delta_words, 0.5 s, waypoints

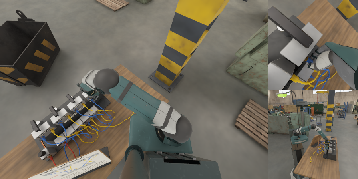R -362 814 311, -46 79 -40, 55 61 57, 11, tips 15 33 125, 21 61 126, 4 59 126. Base. Head 3 63. Camera 1812, 0 89 45, 100 0 0

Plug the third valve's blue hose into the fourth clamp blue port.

R left 1 tipaway 0 close 11t502526490i499482493m500492496 B500500500
